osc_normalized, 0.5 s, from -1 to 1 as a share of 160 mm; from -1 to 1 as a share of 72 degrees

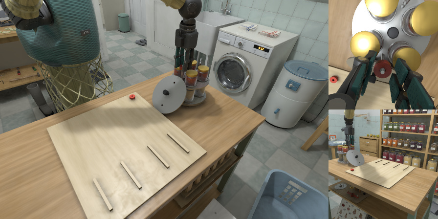R 834 37 203, 0 0 -100, 97 -22 0, 36. Base. Camera 1171 -624 565, -41 64 -65, 82 57 3

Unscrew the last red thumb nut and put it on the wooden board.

[-0.003, 0.001, -0.001, 0.001, 0.000, 0.044, 0.65, 0.000, 0.000, 0.000]
